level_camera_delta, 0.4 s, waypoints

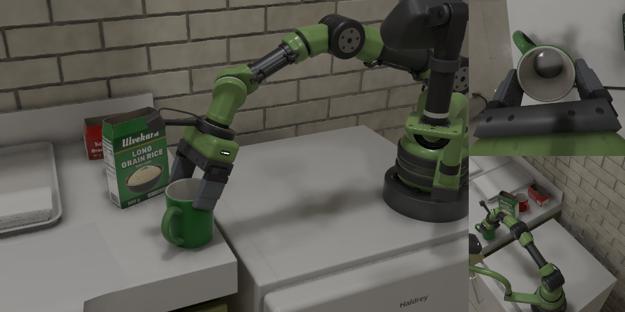R -77 424 731, -37 90 -22, -52 0 85, 79. Camera 518, -1 44 90, 100 1 0

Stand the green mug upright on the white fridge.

R496531495500500500515
